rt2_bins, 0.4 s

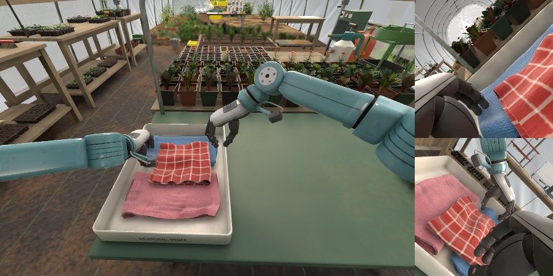R 604 -41 97, 0 4 -100, 4 100 4, 13, tips 15 33 124, 21 61 126, 4 61 125. L 617 195 34, 25 0 -97, -97 0 -25, 54, tips 15 -12 125, 21 -81 125, 4 -81 126. Base. Head 0 40. Camera 206 0 450, 77 0 -64, 0 -100 0

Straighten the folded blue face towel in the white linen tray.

0 128 128 128 128 128 128 220 128 128 128 128 128 128 128 128 128 130 128 129 128 126 128 110 128 128 128 128 128 128 128 128 128 128 128 128 128 128
